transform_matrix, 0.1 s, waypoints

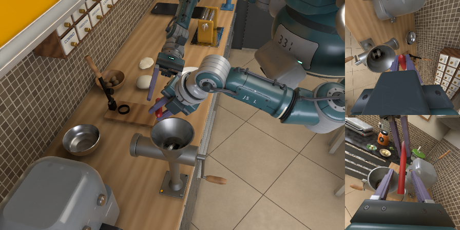R 445 -141 386, 65 68 -34, 76 -57 33, 50. L 487 -78 406, 31 -56 -77, 45 -62 64, 17. Camera 684 394 913, -32 -63 -71, -87 50 -5
right matrix: -0.030 0.756 0.654 0.445 0.471 -0.566 0.677 -0.141 0.882 0.328 -0.339 0.386; gripper: 0.050
left matrix: 0.834 0.455 0.313 0.487 0.549 -0.623 -0.558 -0.078 -0.059 0.637 -0.769 0.406; gripper: 0.017

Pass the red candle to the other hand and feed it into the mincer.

right matrix: -0.031 0.752 0.659 0.420 0.471 -0.570 0.673 -0.184 0.881 0.331 -0.337 0.396
left matrix: 0.839 0.446 0.313 0.487 0.543 -0.637 -0.548 -0.078 -0.045 0.629 -0.776 0.408; gripper: 0.001
